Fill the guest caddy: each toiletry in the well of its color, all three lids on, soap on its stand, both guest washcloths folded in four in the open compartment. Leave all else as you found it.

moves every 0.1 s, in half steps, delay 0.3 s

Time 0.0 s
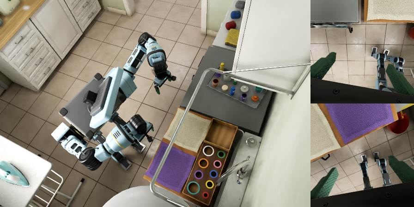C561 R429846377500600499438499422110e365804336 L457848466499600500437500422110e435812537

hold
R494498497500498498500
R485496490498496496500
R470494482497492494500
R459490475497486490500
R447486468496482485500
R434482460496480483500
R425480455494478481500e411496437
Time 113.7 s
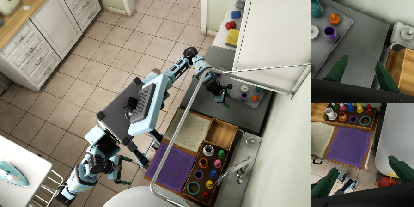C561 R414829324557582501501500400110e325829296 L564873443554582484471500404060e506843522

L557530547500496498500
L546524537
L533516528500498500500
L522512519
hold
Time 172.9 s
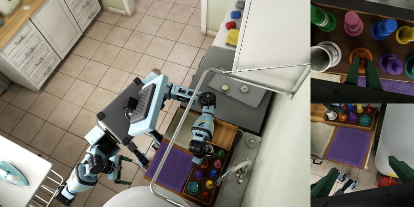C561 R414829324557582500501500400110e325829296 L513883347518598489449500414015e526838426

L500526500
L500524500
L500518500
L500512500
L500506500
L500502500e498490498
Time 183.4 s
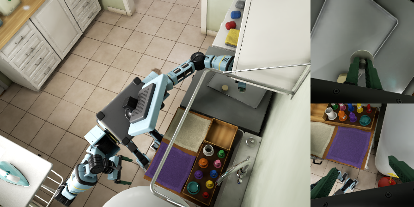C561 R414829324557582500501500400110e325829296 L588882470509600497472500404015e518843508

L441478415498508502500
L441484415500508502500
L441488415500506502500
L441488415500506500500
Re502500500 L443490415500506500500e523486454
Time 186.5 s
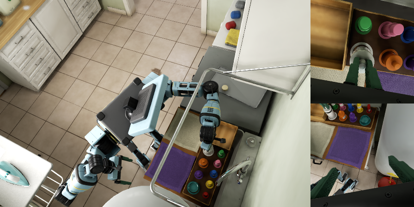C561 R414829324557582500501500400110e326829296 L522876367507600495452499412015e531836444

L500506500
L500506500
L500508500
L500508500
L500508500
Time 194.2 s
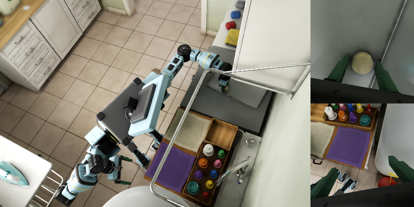C561 R414829324557582500501500400110e326829296 L564901486507600495448500415055e495845530

hold
L500500500500500500497
hold
L500500500500500500497
hold
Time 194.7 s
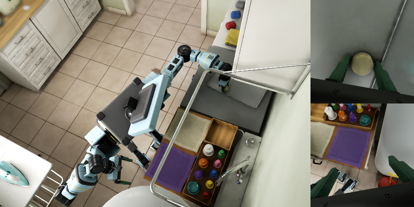C561 R414829324557582500501500400110e325829296 L564902486507600495446500416049e495846530

L500500500500500500497
hold
L500500500500500500497
hold
hold
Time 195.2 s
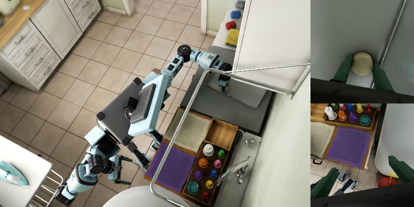C561 R414829324557582500501500400110e325829296 L564902486507600495446500416043e495846530

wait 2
L500488500
L500474500
L498456496
L495444489
L486440468
L476444445
L468452424500502500500
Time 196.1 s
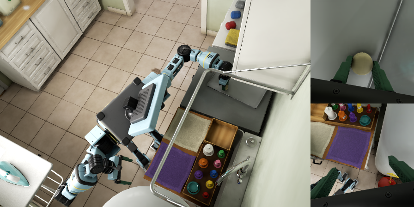C561 R414829324557582500501500400110e325829296 L564897486507600495446499416042e495845530

L464460413
L460466411
L456472410
L454478410
L454482410498502500500
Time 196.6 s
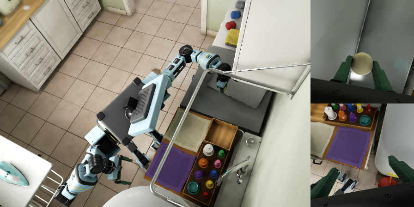C561 R414829324557582500501500400110e325829296 L557882470507600495445500416042e500844527

L452484410
L452484410
L452488410
Re500502500 L450490410500502502500e546486435
L448490410
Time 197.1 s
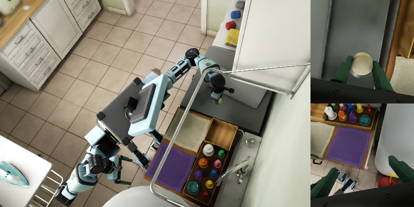C561 R414829324557582500501500400110e325829296 L545876446508600495445500417042e511843517

L450486410
L450490410
L450490410
L450490410
L452492410498502500500e523482408
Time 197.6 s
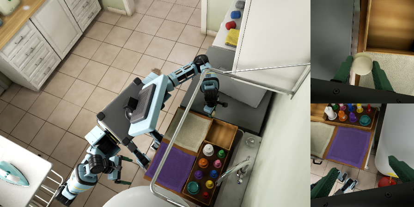C561 R414829324557582500501500400110e326829296 L531873421507600495444500417042e524839497

L454494408e515478403
L454496408e510482398
L454498406500502502500e503484400
L456498406e496486397
L456500406
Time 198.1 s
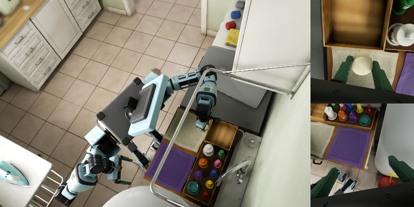C561 R414829324557582500501500400110e326829296 L518871396507600495443500418042e532834471

L456500406
L458502407
L460504407
L463506405498502500500e464492409
L465508403e458492411
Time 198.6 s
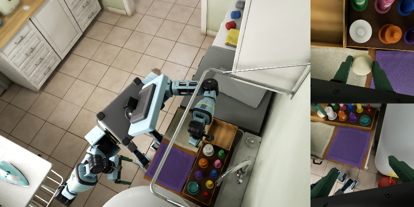C561 R414829324557582500501500400110e325829296 L507870373506600495443500418042e530831443

L469508402e452494412
L473508402
L481512401500502498500
L487516400
L497518405
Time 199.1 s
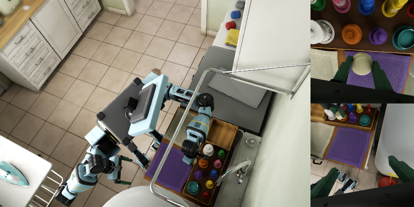C561 R414829324557582500501500400110e325829296 L496872344506600495442500419042e520830417

L504524414
L507532434
L507538457
L509534477
L507526491
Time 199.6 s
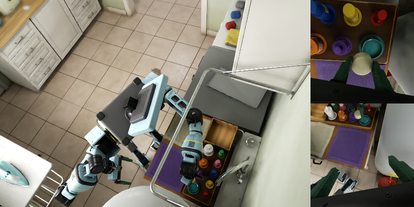C561 R414829324557582500501500400110e325829296 L493877317507600496441500419042e501832395

L504516498
hold
hold
L500498500
hold
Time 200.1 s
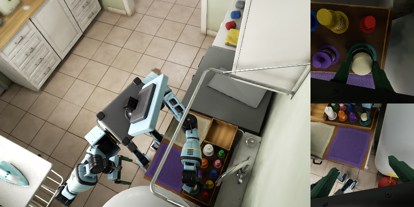C561 R414829324557582500501500400110e325829296 L494884311507600495441500419042e495837390

hold
L500504500
L500508500
L500510500
L500510500
L500510500
L500510498
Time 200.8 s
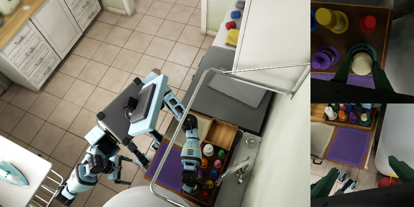C561 R414829324557582500501500400110e325829296 L494885311507600495441500419042e496837391

L500506498500500502500
L500502500
hold
hold
L500500500500500500512
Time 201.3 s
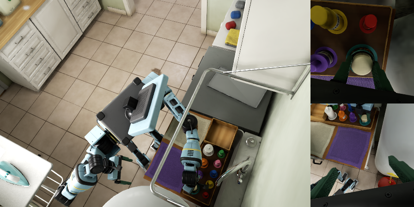C561 R414829324557582500501500400110e325829296 L494888311507600495441500419042e496839390

hold
hold
hold
L500498500
L500490500
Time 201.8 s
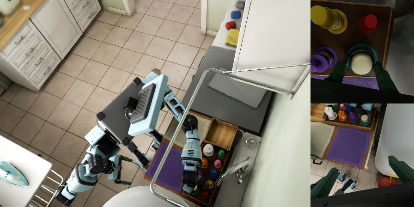C561 R414829324557582500501500400110e325829296 L494888311506600495441499419054e496839391

L498482502
L496472504
L496466504
L496462504e496470500
L496464504e498470502
L496470504e500482502
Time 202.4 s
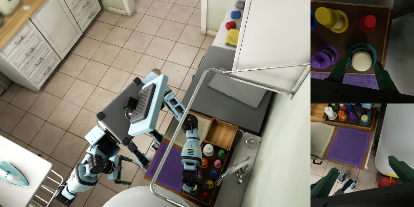C561 R414829324557582500501500400110e325829296 L494884311506600495441499419054e496837391

L498480504
hold
hold
hold
hold
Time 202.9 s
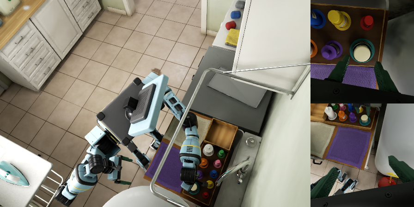C561 R414829324557582500501500400110e326829296 L493875312506600495441499419054e495831391

hold
B495504500
B488512500
L500496504 B480520500
B474526500
B472529501
